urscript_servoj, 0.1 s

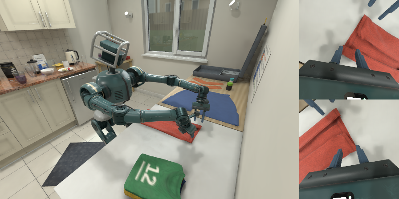R joints 91 9 -95 49 -69 65 -36, 629 9 872, 12 44 -89, 95 -32 -3, 42. L joints 82 29 -75 54 -79 77 -50, 638 168 870, 13 -47 -87, -95 -32 4, 39. Torso joints 290. Base. Camera 797 -615 1460, -51 70 -49, 82 57 -3
servoj([1.5929, 0.1585, -1.6595, 0.8469, -1.1989, 1.1385, -0.6243]) # right
rq_move(158) # right
servoj([1.4341, 0.5124, -1.3134, 0.9338, -1.3727, 1.3382, -0.8666]) # left
rq_move(165) # left
set_torso([0.290])
set_base([0.000, 0.000, 0.0000])

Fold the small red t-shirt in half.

servoj([1.5459, 0.1095, -1.6340, 0.7314, -1.1694, 1.1339, -0.6636]) # right
servoj([1.4065, 0.4780, -1.2950, 0.8355, -1.3446, 1.3228, -0.8957]) # left
